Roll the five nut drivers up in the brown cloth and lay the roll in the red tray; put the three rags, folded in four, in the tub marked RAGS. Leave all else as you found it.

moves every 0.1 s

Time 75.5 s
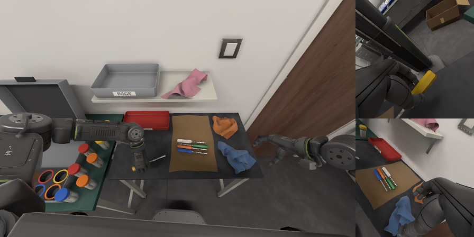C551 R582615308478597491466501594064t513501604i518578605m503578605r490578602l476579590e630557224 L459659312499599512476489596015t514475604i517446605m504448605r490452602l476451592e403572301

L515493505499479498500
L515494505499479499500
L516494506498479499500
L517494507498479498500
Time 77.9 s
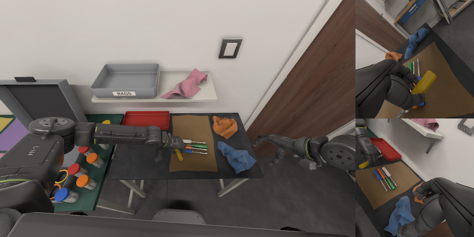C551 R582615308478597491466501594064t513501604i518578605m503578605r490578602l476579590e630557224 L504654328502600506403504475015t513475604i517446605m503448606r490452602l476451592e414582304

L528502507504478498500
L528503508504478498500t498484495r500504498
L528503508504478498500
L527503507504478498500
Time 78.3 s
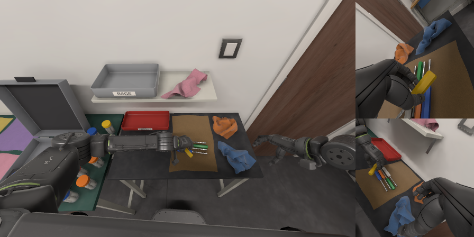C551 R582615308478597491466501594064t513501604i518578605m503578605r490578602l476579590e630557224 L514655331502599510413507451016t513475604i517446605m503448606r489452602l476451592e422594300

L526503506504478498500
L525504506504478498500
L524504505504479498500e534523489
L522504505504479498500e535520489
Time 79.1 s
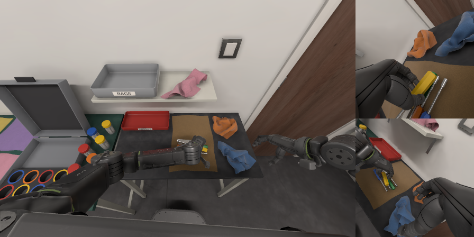C551 R582615308478597491466501594064t513501604i518578605m503578605r490578602l476579590e630557224 L531659336501598519451517415016t513476604i517446605m503448606r490452602l476451592e445610292

L509507502503482499500
L506508501502485499500
L504510501502491500500
L502513501
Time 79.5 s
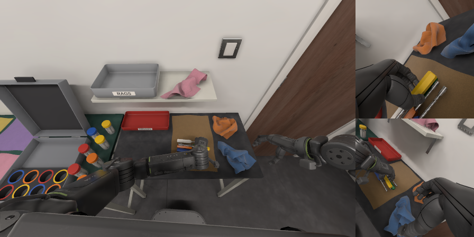C551 R582615308478597491466501594064t513501604i518578605m503578605r490578602l476579590e630557224 L534662337498598521468520407016t513476604i517446605m503448606r490452602l476451592e453613288

L501516501
L501516501
L500511500
L499505499
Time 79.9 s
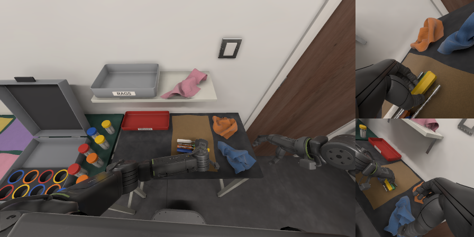C551 R582615308478597491466501594064t513501604i518578605m503578605r490578602l476579590e630557224 L535667338497598522469520407016t513476604i517446605m503448606r490452602l476451592e456614287

Lt500483495r500502499
hold
hold
Lt500491498i500504499m500503499r500501500
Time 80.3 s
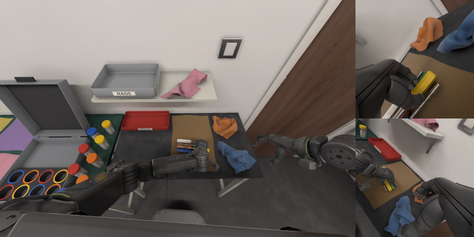C551 R582615308478597491466501594064t513501604i518578605m503578605r490578602l476579590e630557224 L535668338497598522468520407016t513476604i517446605m503448606r489452602l476451592e456614286

Lt500500499i500501500m500501500r501500500
Lt500501500i500499500m500499500r500499500l500499500
Lt500501500i500498500m500498500r500498500l500498500
Lt500501500i500497500m500497500r500497500l500497500
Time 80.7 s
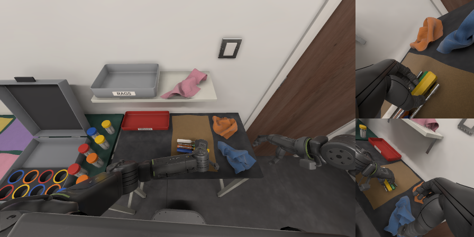C551 R582615308478597491466501594064t513501604i518578605m503578605r490578602l476579590e630557224 L535668338497598522468520407019t513478605i517445605m503447606r490451602l476450592e456614286

Lt500502500i500497500m500496500r500496500l500496500
Lt500505500i500495500m500492499r500490500l501491500
Lt500504500m500494499l501491500
Li500498500r500493500l501492500
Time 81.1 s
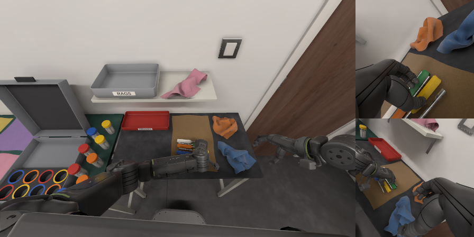C551 R582615308478597491466501594064t513501604i518578605m503578605r490578602l476579590e630557224 L535667338497598522468520407027t513481605i517441605m503442605r490444602l477443592e456614286

Ll500496499
hold
hold
hold
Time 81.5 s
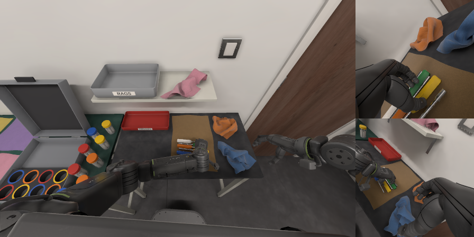C551 R582615308478597491466501594064t513501604i518578605m503578605r490578602l476579590e630557224 L535667338497598522468520407030t513482605i517440605m503439605r490439602l477438591e456614286

hold
hold
R491517502501503497500t500502500i500498500m500498500r500498500l500498501e503492516 L499491498i500499500r500499500l500499500
R483536505502506495500t500507500i500497500r500496500l500496502e506487532 L499482497m500499500
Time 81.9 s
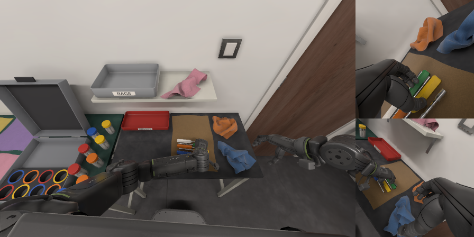C551 R581616309479597492467501594063t513501604i518578605m503577605r490578602l476579590e630557225 L535667338497598522468520407030t513482605i517440605m503439605r490439602l477437591e456614287

R476547506502507494500t500502500i500498500r500498500e505489547 L498478496
R473547506502506494500t500505500i500497500m500498500r500495500l501495501e502497553 L496480495499499500500t500501500i500498500m500498500r500498500l500498500
R472543506503506494500t501518499i499489500m500494500e498504554 L493484493498498499500
R473539505503506494500t500503500i500495500m500495500r500496500l500497500e494511554 L488487492497497498500t500503500i500497500m500498500r500497500l500497500
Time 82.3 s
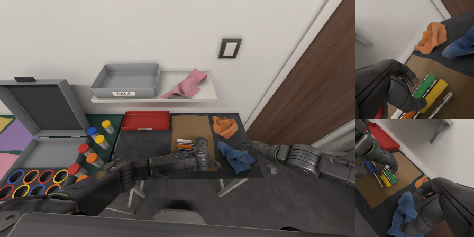C551 R575631311485599494474502597056t513506604i518574605m503575605r490573602l477574592e631554243 L534660336497598521469520407032t513483605i517438605m503438605r490438602l477436591e453614287

R473534505503506495500t500503500m500498500 L477490489495496498500m500498500
R473531506502505496500t500494500i500501500m500498500r500498500l500499500 L465492486494495497500t500503500i500498500m500498500r500498500l500498500e468501497
R473529506502504497500t500497500 L457494484493494497500t500503500i500498500m500497500r500498500l500498500
R474528506501504497500t500498500i500499500m500498500l500499500 L454496484493493497500i500498500r500498500l500498500
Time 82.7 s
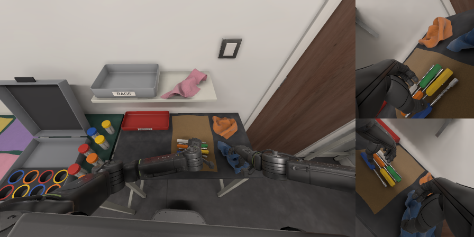C551 R566644313491600498481501598047t513511604i518570605m503571605r490570602l477572592e628561260 L525657332500599516475515404037t512486605i517435605m503435605r490435602l477433591e443614286

R475526505501504497500r500499500 L459498484493494498500
R476525505501503497500r500499500l500499500 L466500485494495499500
R476523505501503497500t500505500i500498500m500499500r500499500 L472503485495496500500
R476521505501503497500t500501500m500498500r500498500l500499500 L475506486496496501500
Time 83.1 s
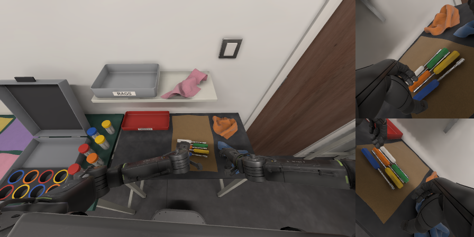C551 R557655316495600499486500599046t513511605i518568605m504569605r490569602l477570592e622570271 L511657326502600507482507402041t512487605i518434605m503433605r490433602l477432591e432615281

R476519505501503497500t500505500i500497500e478521526 L477509486496496501500
R476517505501503497500t500499500i500499500m500498500l500499500e477519525 L480512487496496501500
R476514504501503497500l500499500 L482515487496496501500
R478511503500503497500t500499500 L486515488497496501500
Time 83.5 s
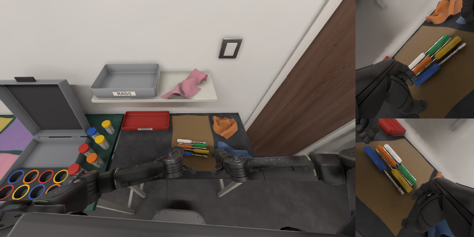C551 R548662318498600500490500599042t513512605i518566605m504567605r490568602l477569592e614577280 L504661321500600502487502401041t512487605i518434605m503433605r490433602l477432591e426615277

R485506502 L491511491
L496505495499499500500
L499501498
R500500499
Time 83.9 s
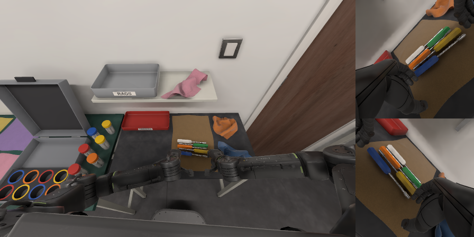C551 R545663319500600500491500600042t513512605i518566605m504567605r490568602l477569592e610580283 L502664319500600500489500401041t512487605i518434605m503433605r490433602l477432591e425616275

hold
hold
hold
R500508499 L499508500
R500516499 L500516500
